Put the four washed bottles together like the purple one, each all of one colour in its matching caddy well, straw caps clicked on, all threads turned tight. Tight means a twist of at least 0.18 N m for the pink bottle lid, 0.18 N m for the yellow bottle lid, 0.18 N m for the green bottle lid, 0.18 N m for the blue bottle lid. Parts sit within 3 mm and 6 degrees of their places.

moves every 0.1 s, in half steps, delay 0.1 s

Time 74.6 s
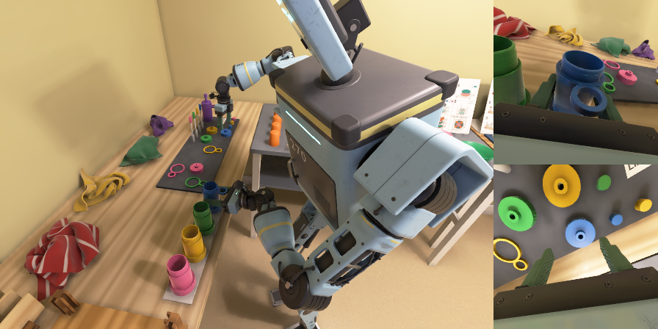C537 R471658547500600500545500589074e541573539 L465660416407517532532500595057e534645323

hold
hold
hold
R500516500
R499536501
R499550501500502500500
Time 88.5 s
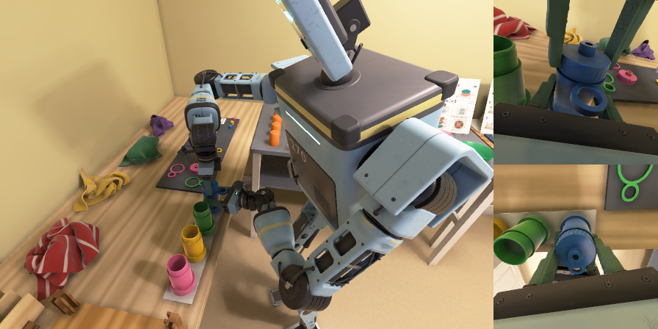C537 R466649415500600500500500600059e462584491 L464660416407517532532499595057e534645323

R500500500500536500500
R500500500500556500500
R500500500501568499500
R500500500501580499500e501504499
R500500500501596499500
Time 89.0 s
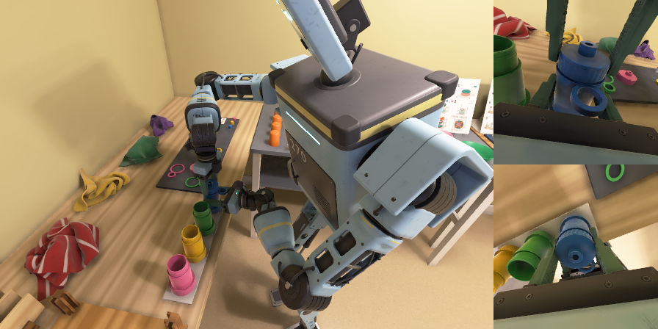C537 R466649415500600500545500589059e462586491 L464660416407518532532499595057e534645323

R500502500501604499500
R500502500501608499500e500508503
R500500500500608500500
R500500500500608497500
R500500500500606497500
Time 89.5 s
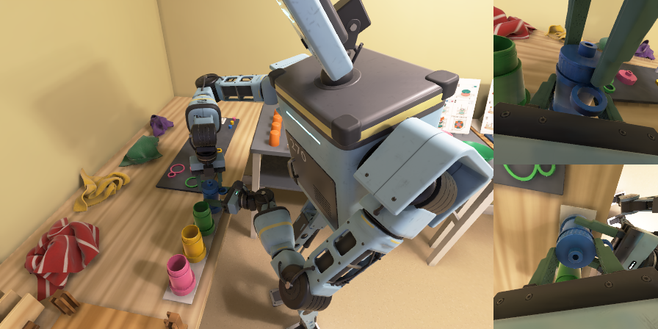C537 R466649415499600500599501511059e462588491 L465660416407518532532499595057e534644323

R500500500500608497500e503508500
R500500500499608499500
R500500500499608499500
R501500499499608499500e501510501
R501500499499608499500
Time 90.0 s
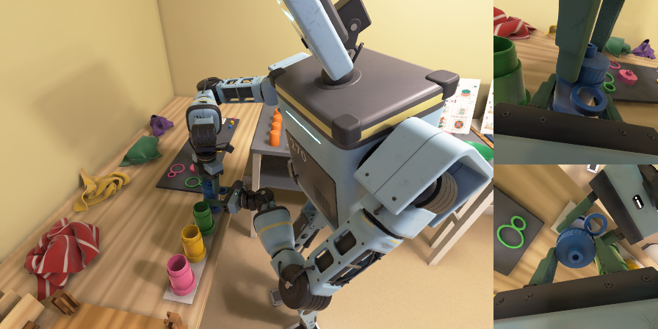C537 R465649415500600500551501414059e463592491 L464660416407518532532500595057e534644323

R501500499499606499500
R500500500499604499500 L500500500500500500500
R499500499499598499500e504506502
R499500499499588499500
R500500500499578499500
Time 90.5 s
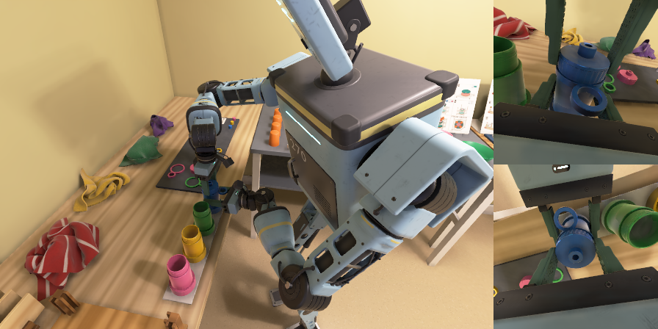C537 R465649415500600501467501406059e464594491 L464660416407518532532500595057e534644323

R500502500499568499500
R500500500499556501500
R499500499499544501500
R499500499500532500500
R499500499500518500500
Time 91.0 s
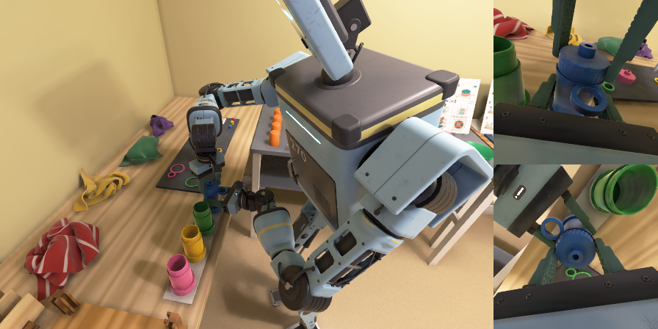C537 R466650415500600500424500435060e465597492 L465660416407517534534500594057e534644322

hold
hold
R499500499500502500515
hold
hold
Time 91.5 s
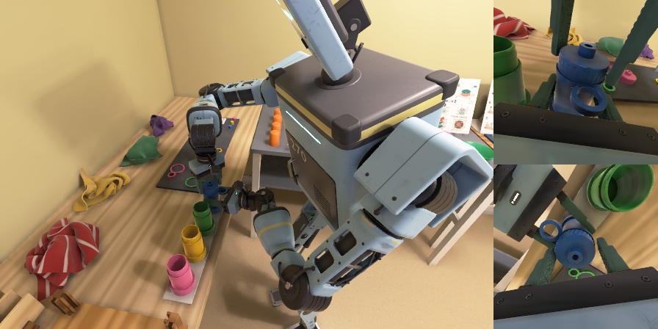C537 R465650415500600500421501438073e465597491 L465660416407517532533500595057e534644323

hold
R500498500
R501484501e496486501
R501470501
R500468500
R499472501500496500500
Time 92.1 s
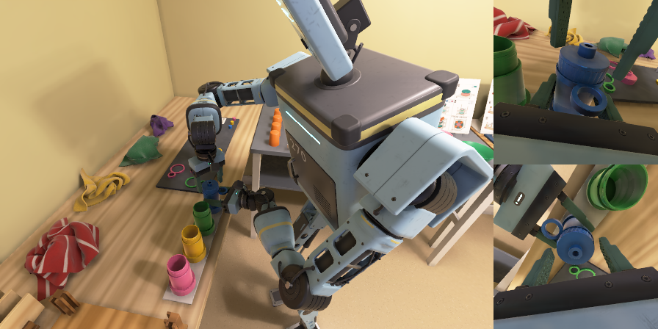C537 R466646415500600500421500438074e464595491 L465660416407517532532500595057e534644323

R497476508500488500500
R496480522500480500500
R490482552500472500500
R484482578500468500500
R481484592500470500500
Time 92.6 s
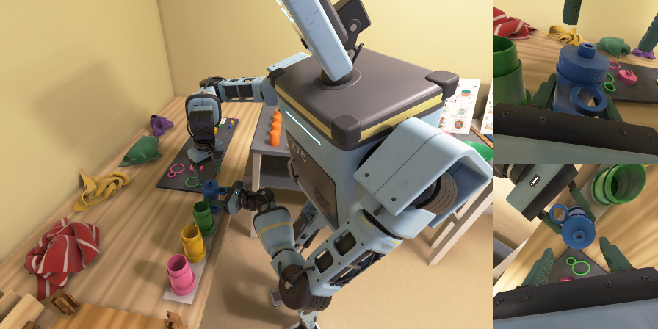C537 R464639423500600500433500425074e469589502 L465660416407517532532500595057e534644323

R481488598500474500500
R479492602500478500500
R480494604500480500460
R480494601501480501460
R479494602501478501464
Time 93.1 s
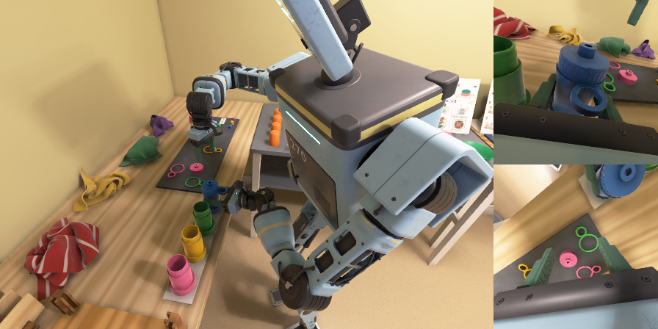C537 R459636448500600499451500413064e485582521 L465660416407517532532500595057e534644323

R479496602501474499500
R479496602501472499500
R479496602500472500500
R479496602500472500500
R479496602501472501500
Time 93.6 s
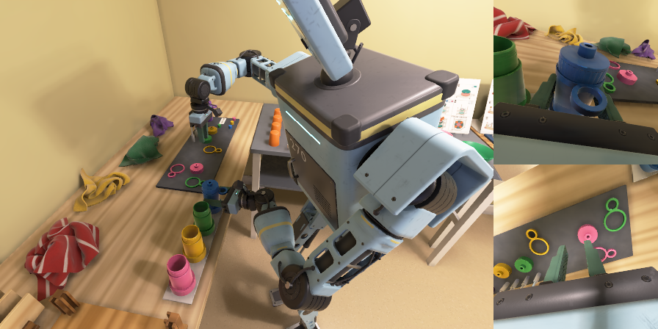C537 R453635480500600499475500403028e509572534 L465660416407517532532500595057e534644323

R479496602501470501500e545488514
R479496602500470500500
R479496602500472500500
R479498602503472500500
R479496602503472500500
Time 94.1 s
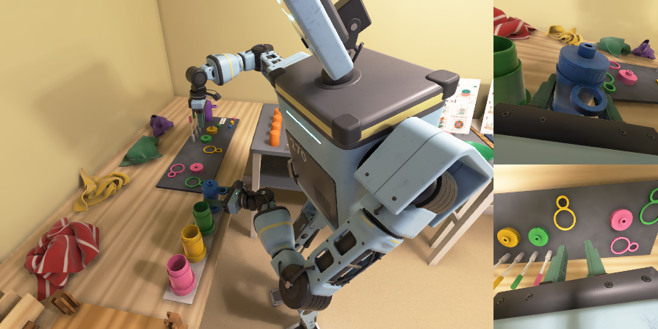C537 R448634505500600499500499400028e517569536 L465660416407517532532500595057e534644323

R479496602501472501500
R480496601500470500500
R479496602501470499500
R477496604503472500500
R477496604501472501500
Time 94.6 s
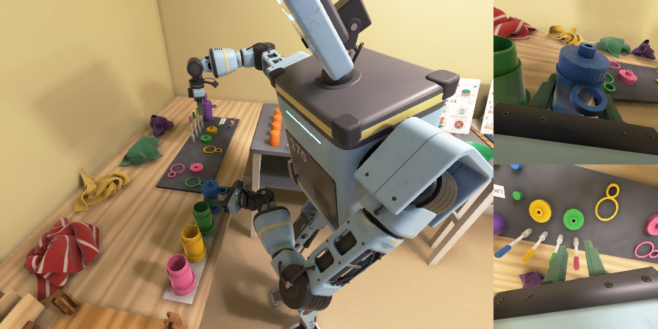C537 R442632534501600499527499404028e518568536 L465660416407517532532500595057e534644323

R479496602501472501500
R481496595503472500500
R481496584501476499500
R485498562500482500500
R491500538501488501500
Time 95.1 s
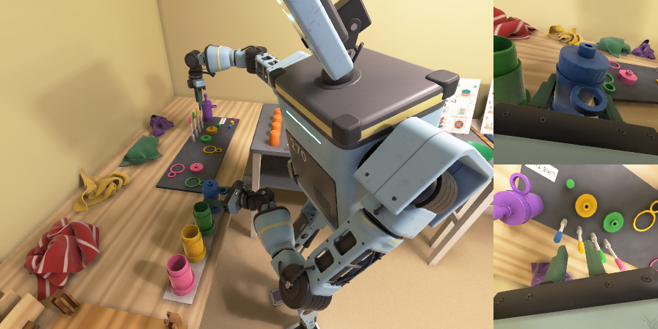C537 R437631561501600499550499414028e508572534 L465660416407518532532500595057e534644323

R495500518
hold
hold
hold
hold
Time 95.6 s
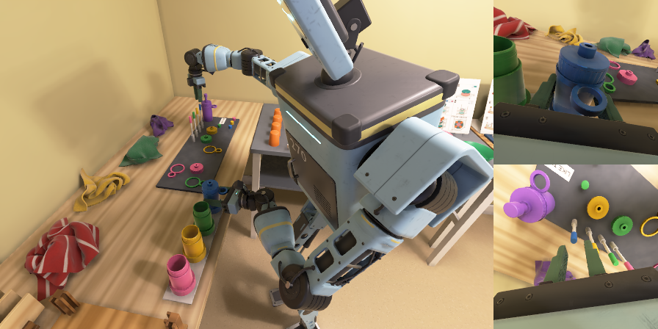C537 R436631566500600499555500416028e505573532 L465660416407517532532500595057e534644323

R501514504
R501530507
R501542504
R501546501
R501538501
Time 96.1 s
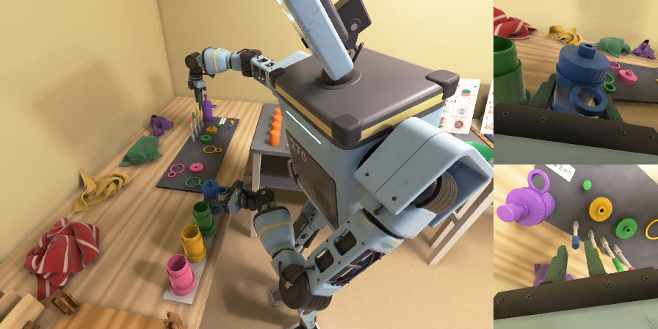C537 R436637567500600500555500416028e504574532 L465660416407517532532500595057e534644323

R501526501
R500514500
hold
hold
R500500500500500500480
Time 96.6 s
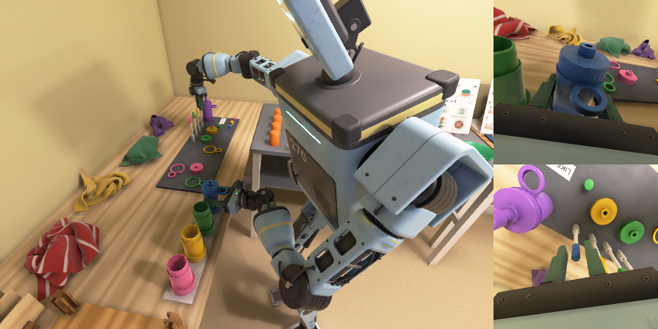C537 R436643567500600500555500416028e503576532 L465660416407517532532500595057e534644323

hold
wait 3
R500500500500500500496
hold
hold
R500482500
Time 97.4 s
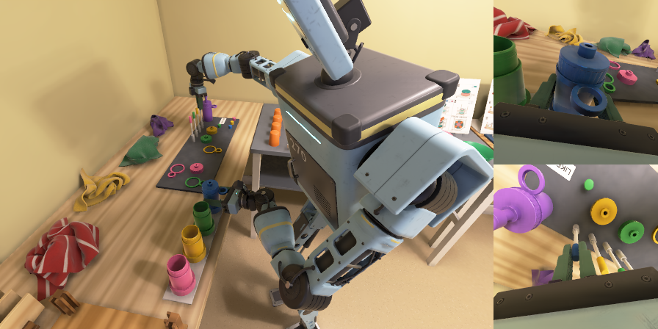C537 R436643567500600500555500416011e503576532 L465660416407517532532500595057e534644323

R500464500
R500446500
R500438497
R505446485501496499500
R510462467501490499500
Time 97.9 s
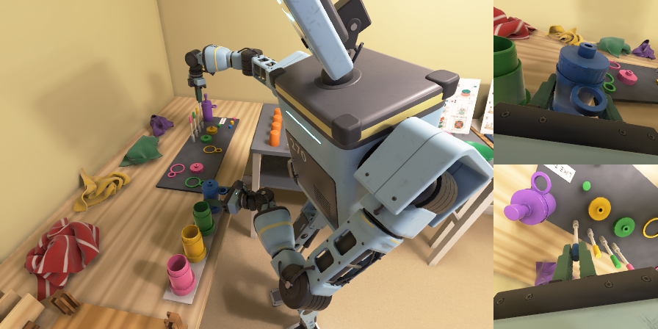C537 R436631567500600500555500417011e505573533 L465660416407517532532500595057e534644323

R520468442500490500500e549490518
R528474418497490500500e560486516
R532478404497492500500e553484514
R534480400499494499500
R535484398499494499500
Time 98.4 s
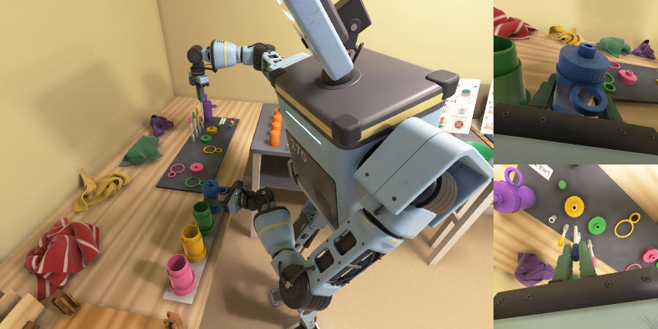C537 R443623547500600501562501422011e518569536 L465659416407517532532500595057e534644323

R537488397499494499500
R534486397497492500500
R534486397497492500500
R532486398499492499500e506502500
R532488398499492499500e497506500
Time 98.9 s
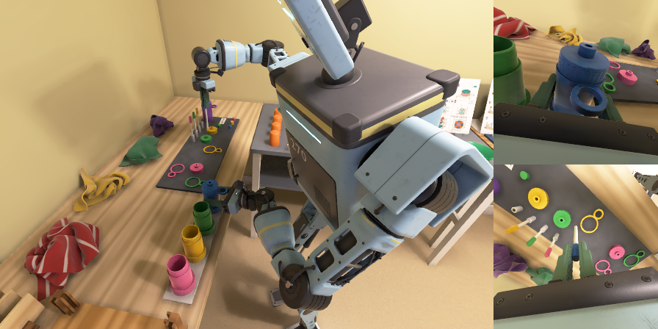C537 R453619516500600501568501427011e527566538 L465660416407517532532500595057e534644323

R531486397497492500500e487506498
R528486397497492500500e479506497
R527488395499492499500
R525488397499492499500
R521486395497492500500
